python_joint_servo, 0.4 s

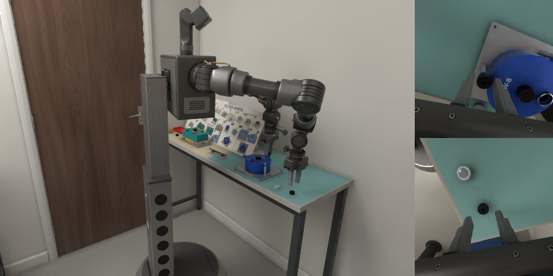R joints 84 46 -122 101 -55 -10 -139, 458 -359 66, -1 0 -100, 98 21 -1, 39. L joints 79 -12 -108 61 -71 -2 -81, 510 -54 94, 0 0 -100, -91 -41 0, 33. Torso joints 908. Base. Camera -314 -1297 639, 33 89 -30, 94 -34 1
right.servo_j([1.471, 0.800, -2.134, 1.755, -0.957, -0.172, -2.433])
right.gripper.move(0.039)
left.servo_j([1.385, -0.211, -1.887, 1.067, -1.237, -0.029, -1.420])
left.gripper.move(0.033)
torso.move(0.908)
base.move(0.000, 0.000, 0.000)

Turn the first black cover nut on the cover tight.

right.servo_j([1.472, 0.801, -2.134, 1.755, -0.958, -0.172, -2.433])
left.servo_j([1.337, -0.199, -1.781, 1.043, -1.312, -0.121, -0.521])
